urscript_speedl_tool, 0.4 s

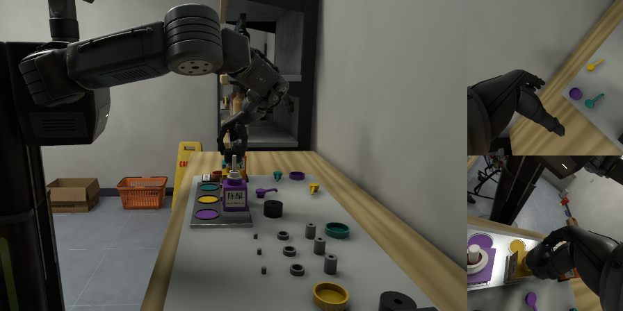R -1 199 855, 0 100 0, -86 0 51, 41, tips 11 12 105, 20 66 106, 5 67 105, -8 36 47, -18 36 42. L 145 125 1131, 1 100 0, -98 1 19, 81, tips 13 10 103, 18 -89 104, 3 -90 105, -11 -90 102, -24 -88 86. Base. Camera 1217, 0 24 97, 100 0 0

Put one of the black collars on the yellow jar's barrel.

speedl(in_tool([-0.001, -0.001, 0.032, -0.01, 0.00, 0.18]), a=5) # right
rq_move(171) # right
set_thumb([0.002, 0.002, -0.003]) # right
set_index([0.000, 0.000, 0.000]) # right
set_middle([0.000, 0.000, 0.000]) # right
set_ring([0.000, 0.000, 0.000]) # right
set_little([0.000, 0.000, 0.000]) # right
speedl(in_tool([0.000, 0.000, 0.000, 0.00, 0.00, 0.00]), a=5) # left
rq_move(0) # left
set_thumb([0.000, 0.000, 0.000]) # left
set_index([0.000, 0.000, 0.000]) # left
set_middle([0.000, 0.000, 0.000]) # left
set_ring([0.000, 0.000, 0.000]) # left
set_little([0.000, 0.000, 0.000]) # left
set_base([0.000, 0.000, 0.000])
